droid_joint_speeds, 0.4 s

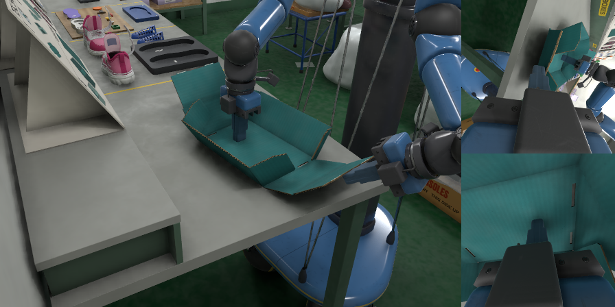R joints -34 8 77 0 -84 29, 412 6 15, 0 0 -100, 7 -100 0, 0. L joints 48 5 77 45 -108 -28, 384 333 82, 24 -75 -62, 16 -60 78, 0. Torso joints 815. Base. Camera 931 723 558, -47 -68 -56, -83 56 0

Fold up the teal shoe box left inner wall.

[0.00, 0.00, 0.00, 0.00, 0.00, 0.00, 1.00, -0.30, -0.18, 0.24, 0.02, 0.13, 0.01, 1.00, 0.000, 0.000, 0.000, 0.000]
